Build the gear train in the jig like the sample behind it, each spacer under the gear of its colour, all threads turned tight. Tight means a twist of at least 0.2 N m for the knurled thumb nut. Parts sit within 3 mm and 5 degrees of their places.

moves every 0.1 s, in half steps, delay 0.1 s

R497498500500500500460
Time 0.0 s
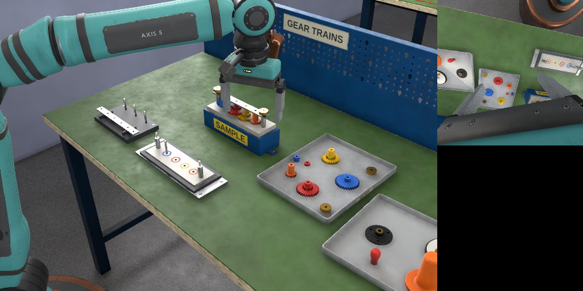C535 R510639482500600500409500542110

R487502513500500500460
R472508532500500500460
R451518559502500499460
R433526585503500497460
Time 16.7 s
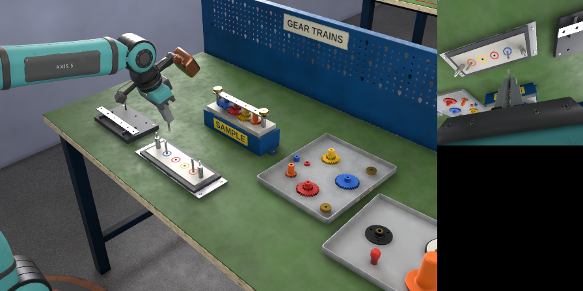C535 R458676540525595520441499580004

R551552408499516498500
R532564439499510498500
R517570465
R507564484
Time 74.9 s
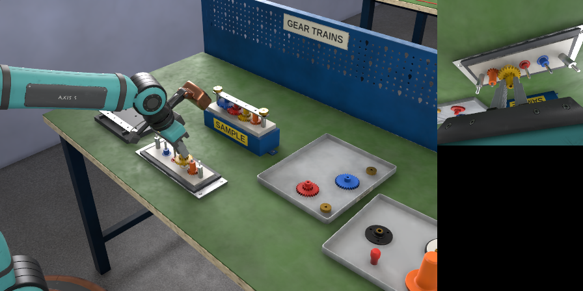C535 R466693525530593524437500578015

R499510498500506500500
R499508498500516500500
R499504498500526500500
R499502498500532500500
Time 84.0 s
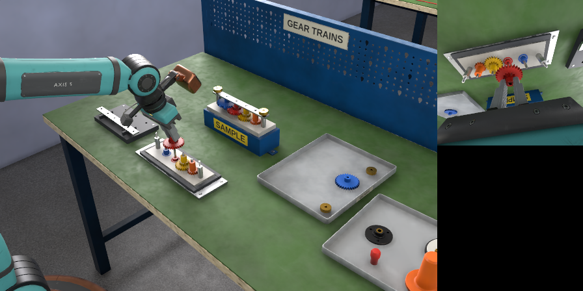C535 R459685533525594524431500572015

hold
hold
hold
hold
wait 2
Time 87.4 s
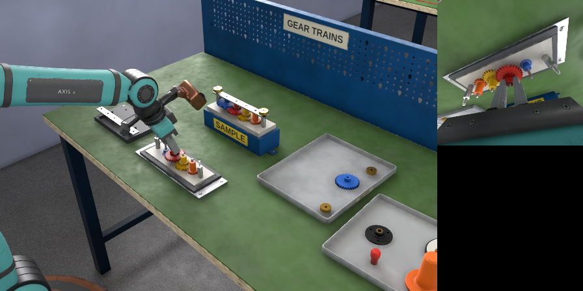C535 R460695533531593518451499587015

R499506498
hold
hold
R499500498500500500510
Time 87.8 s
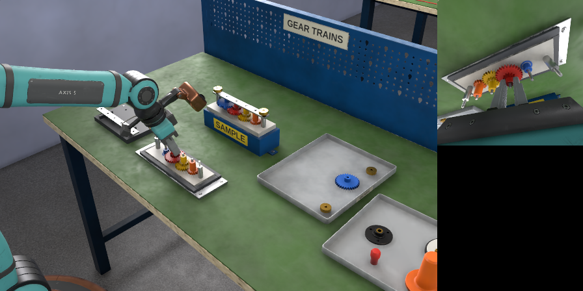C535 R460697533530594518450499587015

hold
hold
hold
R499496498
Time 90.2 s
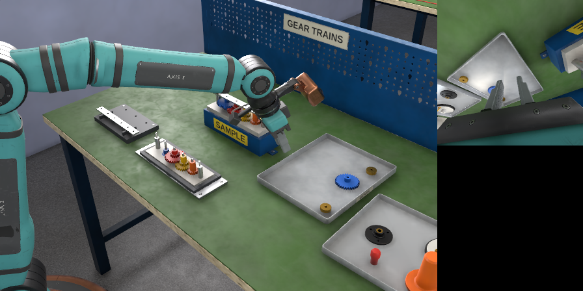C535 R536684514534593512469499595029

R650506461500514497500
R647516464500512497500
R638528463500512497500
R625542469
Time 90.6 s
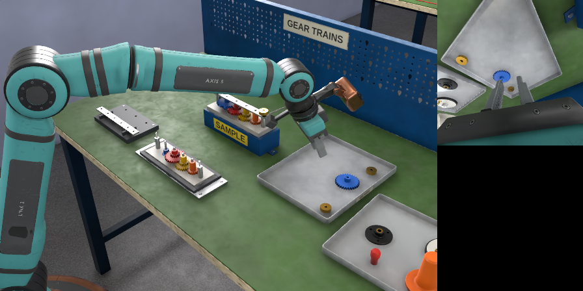C535 R558685509535593510476499597029

R596556475500506497500
R568566482
R536570491499502498500
R516570494499502498500
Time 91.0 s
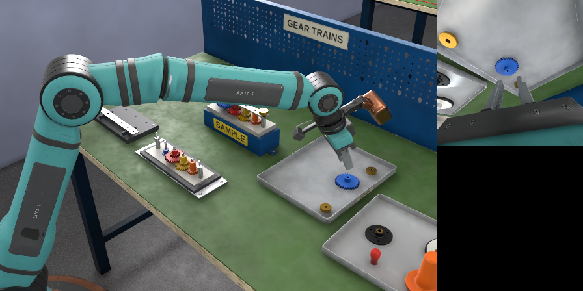C535 R573694505536593509479499598029

R505562496
R499548498
R499528498
R497516500
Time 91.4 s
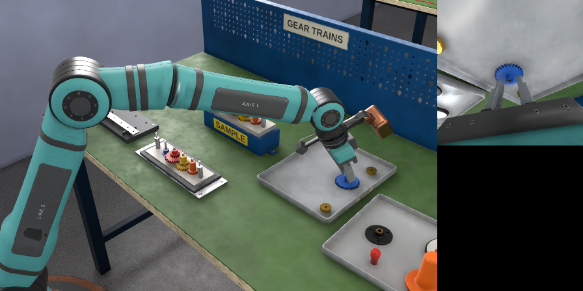C535 R575703505537593508480500598029

hold
hold
hold
hold
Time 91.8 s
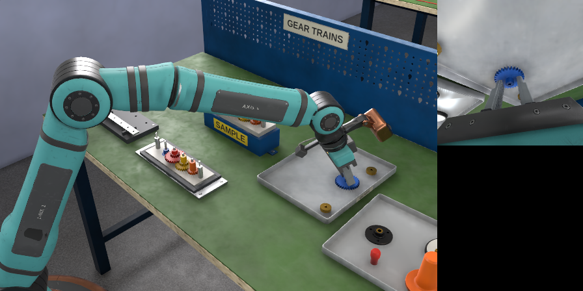C535 R575705505537593508480500598029

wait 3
R497494500
hold
hold
R497496500500500500471
hold
hold
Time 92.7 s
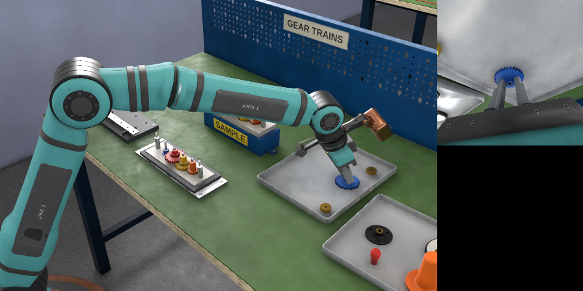C535 R575705505537593508480500598015

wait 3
R499470498
R494444499
R484410503500498500500
R467394507502494499500
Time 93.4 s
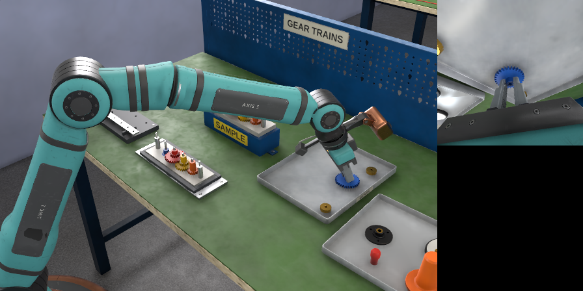C535 R575703505537593508480500598015

R440392516502490499500
R413404523500486500500
R386426532500482500500
R366448539500478500500
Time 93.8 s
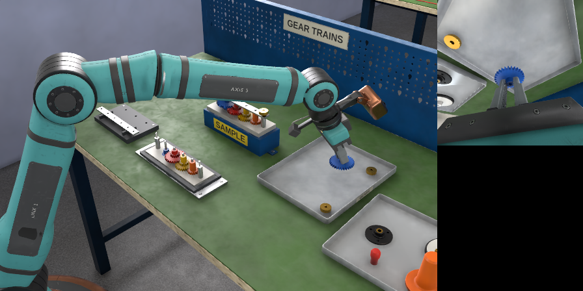C535 R568688507537593510476500597015

R351468543500476500500
R344482544500476500500
R340490545500474500500
R340496545501474502500
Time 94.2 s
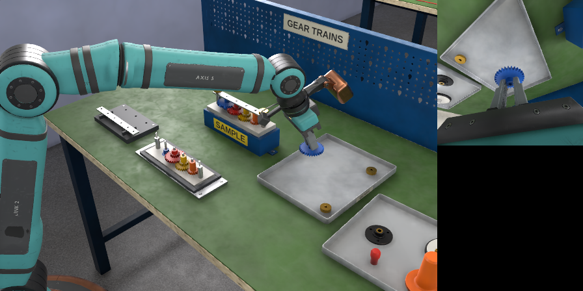C535 R548681513536592513465500594015

R340496545501474502500
R340498545501474502500
R340498545501474502500
R340498545501474502500
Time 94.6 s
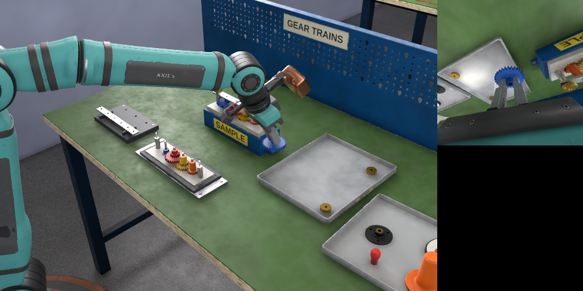C535 R525681520534592518453500588015

R340496545501474502500
R340496545500474500500
R338496546498474501500
R338498546498474501500
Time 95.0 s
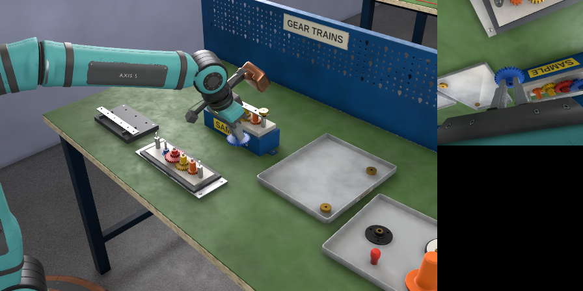C535 R501681527531592522441500581015

R338500546500474503500
R340502545501476502500
R343504543501478502500
R350508542501482502500
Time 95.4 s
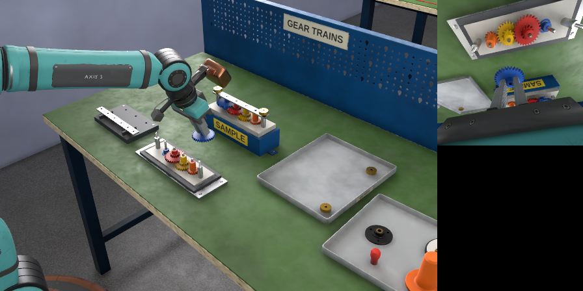C535 R477681534528593525431501573015

R370514535501486502500
R397520529
R432526518
R461528509
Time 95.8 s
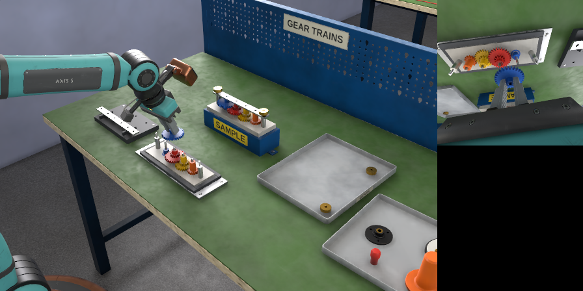C535 R457683539525593528426500567015

R483522504
R493514501
R497506500
hold
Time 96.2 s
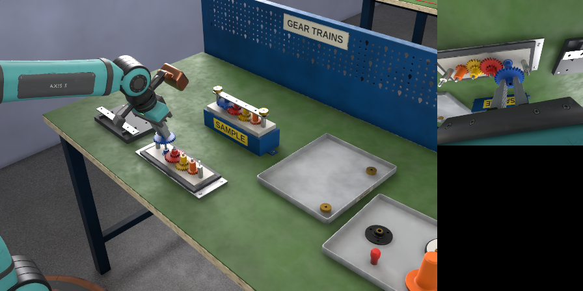C535 R452687541525593528425500566015

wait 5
R500500497
hold
hold
R499498498
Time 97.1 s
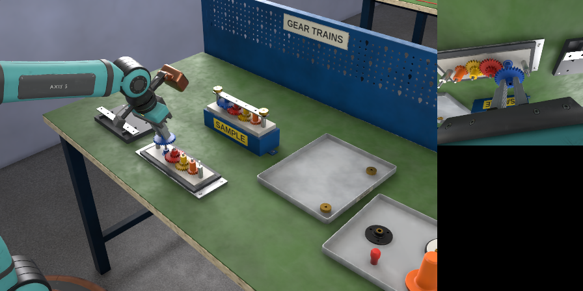C535 R452688541525593528425500566015

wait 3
R500500500
R500504500
R500508500
R499510498
R499512498
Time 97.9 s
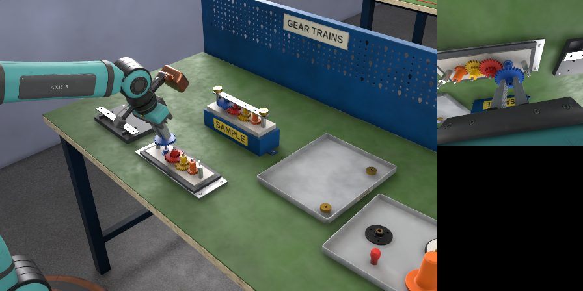C535 R452689541525593528425500566015

R499512498
R499514498
R499514498
R499512498
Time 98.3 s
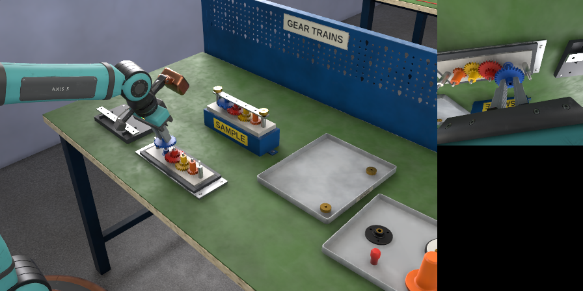C535 R452691541525593528425500566015

R499512498
R499512498
R499510498500506500500
R499508498500516500500
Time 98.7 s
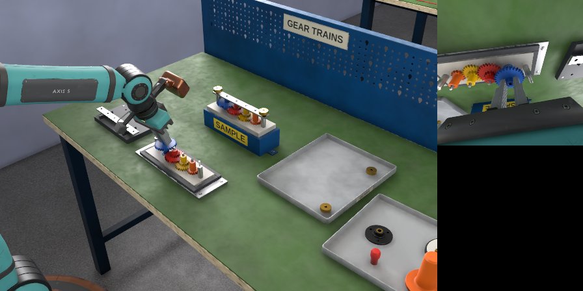C535 R452693541525593528425500566015

R499504498500524500500
R499504498500530500500
R499502498500534500500
R499502498500536500500
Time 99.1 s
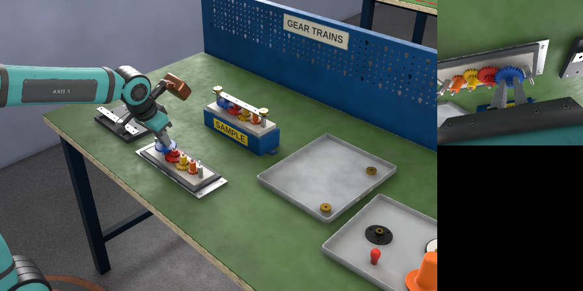C535 R452694541527593526432500573015

R499502498499528498500
R499504498499514498500
R499506498
R499508498500498500500
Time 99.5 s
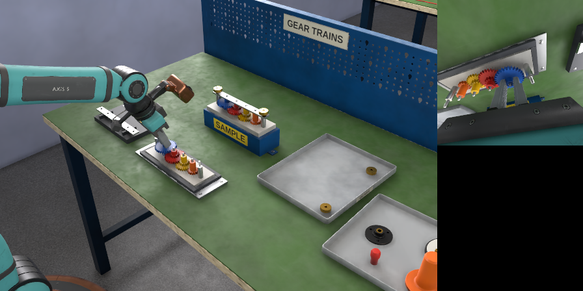C535 R452695541531593521444500583015

hold
R499504498
hold
hold
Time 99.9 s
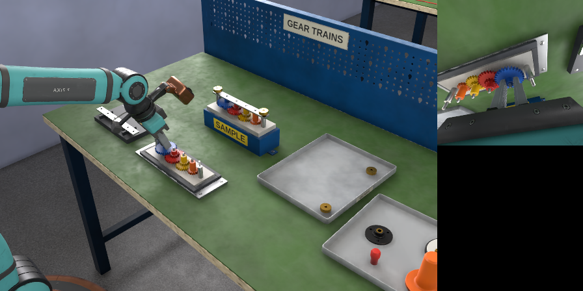C535 R452696541531593521443500582015

R499500498500500500510
hold
hold
hold
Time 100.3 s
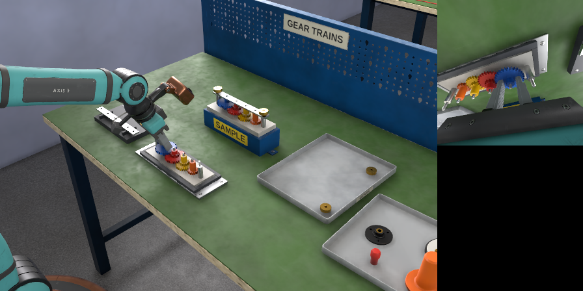C535 R452697541531593521443500582025

R499486498
R499466498
R495448504500498500500
R487438513500492500500
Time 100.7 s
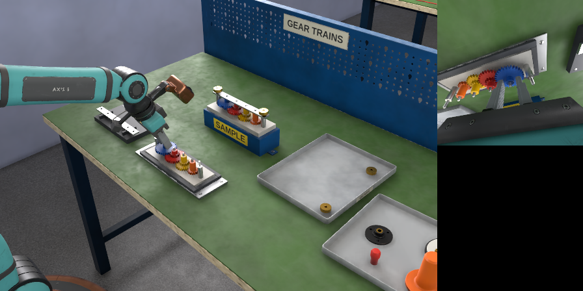C535 R452695541531593521443500582025

R470442530500478500517
R453450550500458500500
R437462565498440501500
R429472577498426501500
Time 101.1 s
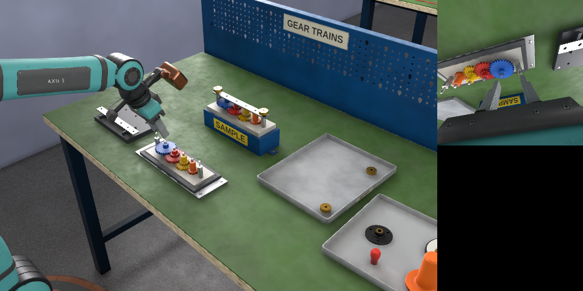C535 R448686545528593524434500575042

R426482580498418504500
R423488582498414504500
R422492581498414504500
R422496581498412501500
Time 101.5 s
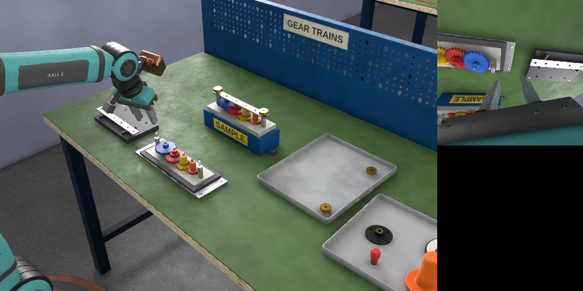C535 R438684557515594532409501542042

R420500579498412501500
R420504579498412501500
R420506579497414503500
R421512577497414503500
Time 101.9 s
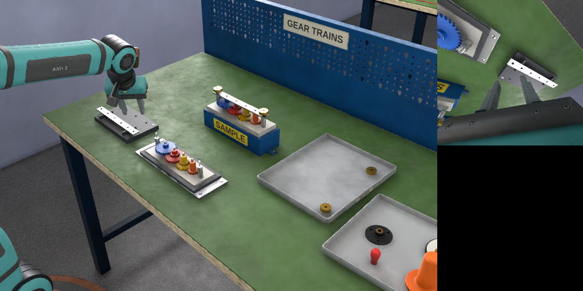C535 R426684569500594534400501499042

R424518574496414501500
R427526571497414500500
R432538565498422501500
R442550556498434501500
